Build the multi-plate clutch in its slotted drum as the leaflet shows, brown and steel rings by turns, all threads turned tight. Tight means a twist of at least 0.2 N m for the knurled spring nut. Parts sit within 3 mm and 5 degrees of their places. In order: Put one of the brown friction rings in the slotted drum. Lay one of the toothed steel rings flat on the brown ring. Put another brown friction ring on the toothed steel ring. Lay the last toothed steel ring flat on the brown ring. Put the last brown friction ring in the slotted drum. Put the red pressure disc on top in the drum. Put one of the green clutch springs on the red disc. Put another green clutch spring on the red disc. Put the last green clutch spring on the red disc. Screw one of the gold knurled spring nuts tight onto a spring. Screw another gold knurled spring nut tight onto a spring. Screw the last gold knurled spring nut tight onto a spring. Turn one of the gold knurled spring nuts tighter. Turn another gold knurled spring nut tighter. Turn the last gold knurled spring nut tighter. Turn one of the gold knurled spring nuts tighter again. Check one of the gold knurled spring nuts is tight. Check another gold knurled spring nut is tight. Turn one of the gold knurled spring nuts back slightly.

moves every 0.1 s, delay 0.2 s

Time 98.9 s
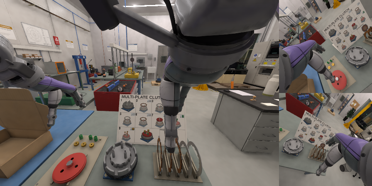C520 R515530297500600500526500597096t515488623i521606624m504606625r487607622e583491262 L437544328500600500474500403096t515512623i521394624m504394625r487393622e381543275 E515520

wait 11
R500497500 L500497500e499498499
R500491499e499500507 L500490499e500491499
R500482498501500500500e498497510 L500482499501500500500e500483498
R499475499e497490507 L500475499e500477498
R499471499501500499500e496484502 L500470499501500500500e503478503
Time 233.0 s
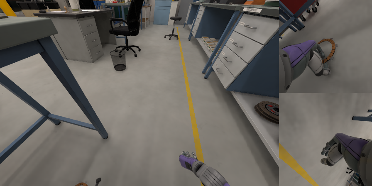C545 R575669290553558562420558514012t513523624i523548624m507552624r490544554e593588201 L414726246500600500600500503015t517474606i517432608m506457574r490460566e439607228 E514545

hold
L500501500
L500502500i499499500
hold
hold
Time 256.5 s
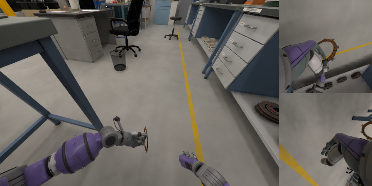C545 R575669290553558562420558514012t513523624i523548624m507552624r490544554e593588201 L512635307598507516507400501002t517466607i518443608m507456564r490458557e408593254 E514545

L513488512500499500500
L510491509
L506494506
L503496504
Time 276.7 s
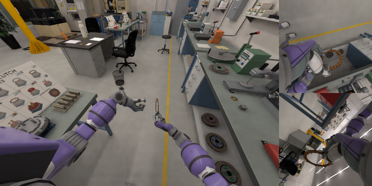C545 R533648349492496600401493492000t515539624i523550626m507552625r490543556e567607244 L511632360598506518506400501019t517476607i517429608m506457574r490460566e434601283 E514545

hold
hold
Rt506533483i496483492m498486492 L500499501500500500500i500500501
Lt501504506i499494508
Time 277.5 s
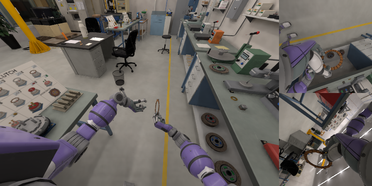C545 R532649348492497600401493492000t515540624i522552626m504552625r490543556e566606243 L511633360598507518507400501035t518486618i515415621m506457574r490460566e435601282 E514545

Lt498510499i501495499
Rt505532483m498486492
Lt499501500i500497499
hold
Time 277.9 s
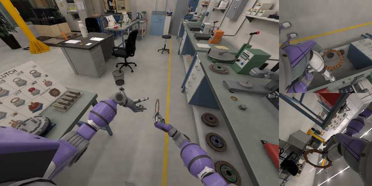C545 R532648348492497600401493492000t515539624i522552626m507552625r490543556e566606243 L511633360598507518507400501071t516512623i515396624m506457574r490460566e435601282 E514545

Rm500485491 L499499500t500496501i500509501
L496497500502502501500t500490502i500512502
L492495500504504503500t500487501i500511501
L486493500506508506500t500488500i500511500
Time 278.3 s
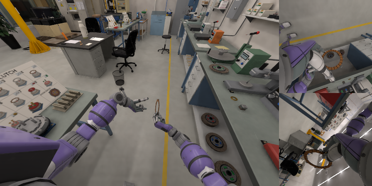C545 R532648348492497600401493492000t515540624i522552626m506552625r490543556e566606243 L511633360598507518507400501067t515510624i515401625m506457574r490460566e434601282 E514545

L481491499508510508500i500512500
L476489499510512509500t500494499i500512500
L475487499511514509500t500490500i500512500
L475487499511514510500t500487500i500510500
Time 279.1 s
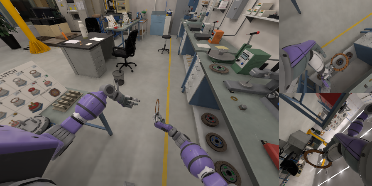C545 R532648348492497600401493492000t515540624i522552626m507552625r490543556e566606243 L494626358596528492525408471027t515483624i516426626m506457574r490460566e422594286 E514545

L475487498511514510500t500496500i499500500m500500501
Rt504531484m498486492 L476487498511514510500t500490498i500508498m500500499r500500499
L475487498511514510500t500499500i499500500m500499500r500499500
L475488498511514510500t500501500i500498500
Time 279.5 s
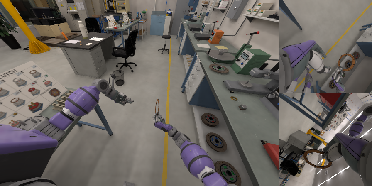C545 R532648349492497600401493492000t515540624i522552626m507552625r490543556e566606243 L483621356588544480530418452023t515481624i515428625m506457575r490460566e414589287 E514545

R500500500 L476488498511514510500t500503501i500495501m500500501r500500501
L475487497511514510500
L475487497511514510500
L476488497511514510500
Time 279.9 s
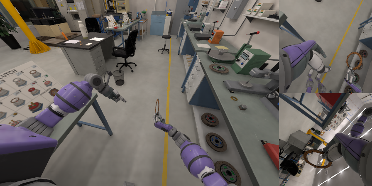C545 R532648348492497600401493492000t515540624i522552626m507552625r490543556e566606243 L472617355575560472529432433022t515479624i515428625m506456574r490460566e406582287 E514545

L476488497511514510500
L476488497511514510500
L475488496511514510500
L476488496511514510500
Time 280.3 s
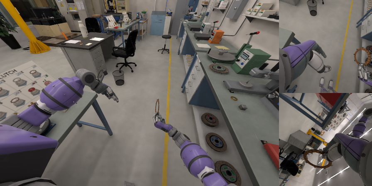C545 R532648348492497600401493492000t515540624i522552626m507552625r490543556e566606243 L462612354559574469523447418022t515479625i515428625m506456574r490460566e399576286 E514545

L476488496511513510500
L476488496511513510500
L476489496511514510500
L476488496511514510500
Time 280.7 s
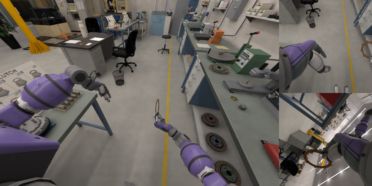C545 R532648349492497600401493492000t515540624i522552626m507552625r490543556e566606243 L451608353542587472513464407022t515479625i515428625m506456574r490460566e391568282 E514545

L476489495510514510500
L476489495511513510500
L476489496511513510500e482452486
Rt503531484i497483492m498485491 L477489496510513510500e485428492
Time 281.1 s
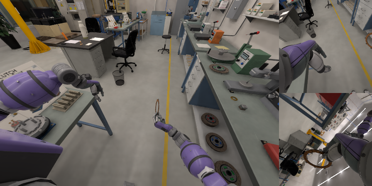C545 R532648349492497600401493492000t515540624i522552626m507552625r490543556e566606243 L440604351523595480497480402022t515479625i515428625m506456574r490460566e384558277 E514545

L479490496510512509500e495412497
L481492496509511508500e503421499
L482491496508511507500
L485493497506508505500
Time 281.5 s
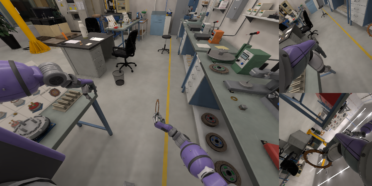C545 R532648348492497600401493492000t514540624i523552626m506552625r490543556e566606243 L430600350507599492482494402022t515479625i515428625m506457574r490460566e378531273 E514545

L490495498504505503500
L495499498
hold
L500500500
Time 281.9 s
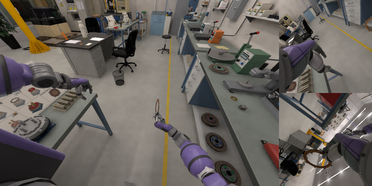C545 R532648348492497600401493492000t514540624i523552626m506552625r490543556e566606243 L425597349500600500472500404022t515479625i515428625m506457574r490460566e380514271 E514545

hold
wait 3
L501500501
hold
hold
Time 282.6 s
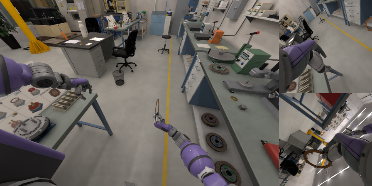C545 R532648348492497600401493492000t514540624i523552626m506552625r490543556e566606243 L425597349500600500472500404022t515479625i515428625m506457574r490460566e380513271 E514545

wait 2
R499498502
R498495505500500499500
R496490508500500498500
R495487511499500496500
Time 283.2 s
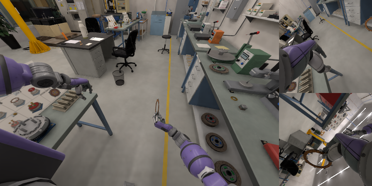C545 R532648349492497600401493492000t514540624i523552626m506552625r490543556e566606243 L425597349500600500472500404022t515479625i515428625m506457574r490460566e380514271 E514545

R492482514499500495500e512494505
R490478516499500495500e515492508
R488474517499500494500e516490511
R485472517499500492500e518488514
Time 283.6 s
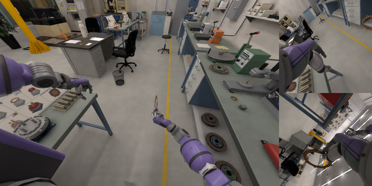C545 R530642354492498600400499492000t514540624i523552626m506552625r490543556e569605244 L425597349500600500472500404022t515479625i515428625m506457574r490460566e380514272 E514545

R482468517499499491500e521484519
R481470514498499490500e522481522
R481469513499499490500e523476526
R481471510499498490500
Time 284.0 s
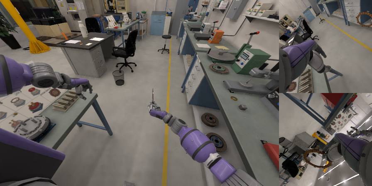C545 R523630361491501600401510491000t514540624i523552626m506552625r490543556e576600250 L425598349500600499472500404022t515479625i515428625m506457574r490460566e380514272 E514545

R481473507498498489500
R480474505498498489500
R480475503498498489500
R479474502498498488500e507459535
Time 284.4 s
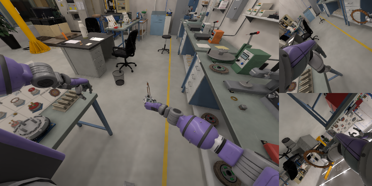C545 R515618365490505599404525489000t514540624i523552626m506552625r490543556e585589262 L425597349500600500472500404022t515479625i515428625m506457574r490460566e380514271 E514545

R479474502499498487500e502457535
R476472500498497485500e496453536
R473469498498496483500e490449536
R471468496498495480500t503530485i496483493e483449534
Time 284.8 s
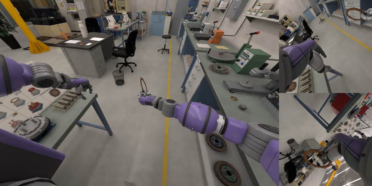C545 R506608366489508599410542486000t514540624i523552626m506552625r490543556e588573276 L425597349500600500472500404022t515479625i515428625m506457574r490460566e380514271 E514545

R470471495498495478500e478454530
R471473493498494477500i495484494e474463525
R471475490499493474500t503531484i493490495e471474520
R473480484500491473500e471487515
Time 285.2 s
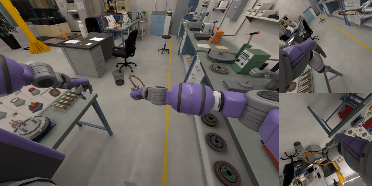C545 R494596364486514598427565480000t513539624i527548625m506553625r490543556e582553290 L425598349500600499472500404022t515479625i515428625m506457574r490460566e380514271 E514545

R474485476501488472500e473498511
R480494469502486472500t506532484i496488495e478507506
R487502461504483472500i496485493m499483490e485512502
R498508457506482476500e497514498
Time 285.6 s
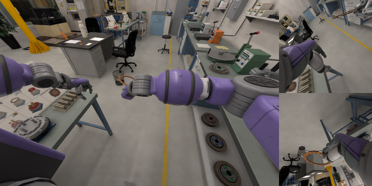C545 R483589356478521595461588472000t512540623i523551626m505553625r490543556e571546296 L425597349500600499472500404022t515479625i515428625m506457574r490460566e380514271 E514545

R508512461506483482500e509513495
R514512467505486486500t506531484i495487494e515510493
R516510475504490490500e516506492
R515508480503492493500e516503492
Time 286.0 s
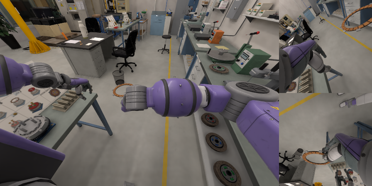C545 R482592339462524589498596474000t513539624i526549625m507553625r490543556e569551296 L425597349500600500472500404022t515479625i515428625m506457574r490460566e380514271 E514545

R513506485502494496500i493489495
R510504490502496497500
R507502494501498498500
Rt506531484i494486494
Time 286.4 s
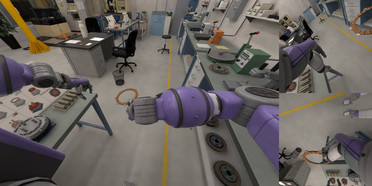C545 R488595332455524586510597478000t514539624i526550625m507553625r490543556e576553293 L425597349500600500472500404022t515479625i515428625m506457574r490460566e380514272 E514545

hold
Ri497482492
Ri502480492m499487492
R500500500
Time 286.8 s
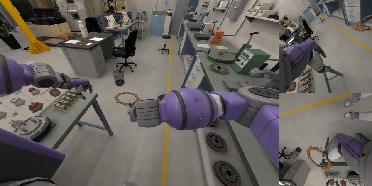C545 R489596331454524585512597479000t516540624i516553626m506550624r490543556e577552292 L425598349500600500472500404022t515479625i515428625m506457574r490460566e380514272 E514545

Rt501531484i496482492m499487492 B501499503
Ri495484493 B504500509
B509501517
B513502526
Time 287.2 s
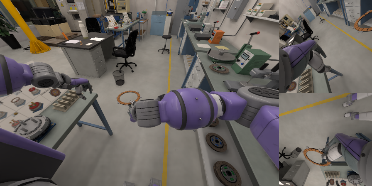C545 R489596331454524585511597479000t518539624i525551626m505551624r490543556e578552292 L425597349500600500472500404022t515479625i515428625m506457574r490460566e380514272 E514545

Rt499531484i498479491m499489494 B517502534
B520503542
B524504549
Rt498532484i495484493m503490494 B527504555
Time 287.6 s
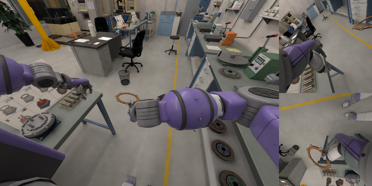C545 R489596331454524585511597479000t518539624i523552626m504549624r490543556e578552290 L425597349500600500472500404022t515479625i515428625m506457574r490460566e381514272 E514545

Ri495486494 B530505562
B532505567
Rt498533484i493489496m500486492 B535506572
Ri494487495 B537507576
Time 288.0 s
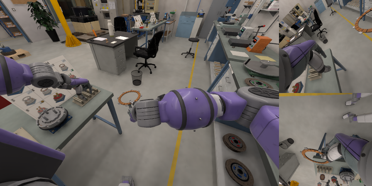C545 R489596331454524585511597479000t517538624i527550626m506552625r490543556e578552289 L425597349500600500472500404022t515479625i515428625m506457574r490460566e381514273 E514545

Ri494485494 L500500500500500501500 B538507580
B540508584
B541508585
B542508588
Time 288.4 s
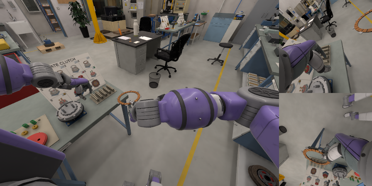C545 R489596330454524585511597479000t516539624i525551626m503551625r490543556e579552288 L425597349500600500472500404022t515479625i515428625m506457574r490460566e381514273 E514545

Rt498532483i496484493 B542508587
B541508586
B541508586
Ri501481492 B541508587
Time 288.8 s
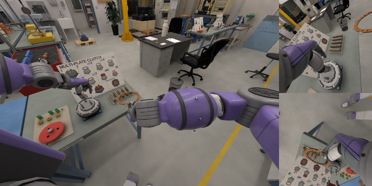C545 R489596330454524585511597479000t514539624i519551626m503551625r490543556e578552288 L425597349500600500472500404022t515479625i515428625m506457574r490460566e381514272 E514545

B539507581
B539507580
Ri498486494m502486491 B536506575
Rt502532484i497488495 B535506572
